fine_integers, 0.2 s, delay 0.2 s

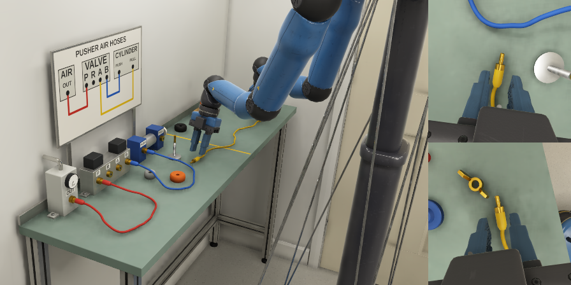R 411 -519 43, 3 -30 -95, -99 13 -7, 26. L 475 -46 44, 10 28 -95, 99 -13 7, 26. Base. Camera -187 1403 775, 35 -84 -40, -91 -41 6
41111,-51867,4253,19298,-22158,3723,2641,47494,-4565,4391,-22218,-19722,-3969,2624,0,0,0

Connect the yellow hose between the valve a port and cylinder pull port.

41301,-52353,1695,19202,-22029,3605,2641,47674,-4341,1908,-22110,-19564,-3909,2624,-19,-5,-2
